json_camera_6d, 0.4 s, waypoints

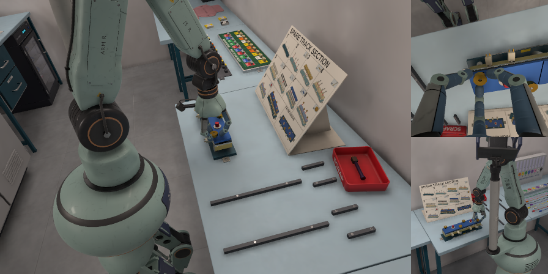R 27 -13 940, 13 76 64, 49 -61 63, 30, tips 0 -23 146, 20 12 147, -20 11 147. Base. Camera 677, -13 -76 -63
{"arm": {"position": [0.027, -0.013, 0.940], "rotation": [-0.863, -0.231, 0.449, 0.489, -0.607, 0.626], "gripper": 0.030, "thumb": [0.000, -0.023, 0.146], "index": [0.020, 0.012, 0.147], "middle": [-0.020, 0.011, 0.147]}, "base": [0.000, 0.000, 0.000]}

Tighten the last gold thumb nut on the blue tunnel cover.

{"arm": {"position": [0.027, -0.013, 0.940], "rotation": [-0.903, 0.352, -0.247, -0.412, -0.543, 0.732], "gripper": 0.030, "thumb": [0.000, -0.023, 0.146], "index": [0.020, 0.012, 0.147], "middle": [-0.020, 0.011, 0.147]}, "base": [0.000, 0.000, 0.000]}
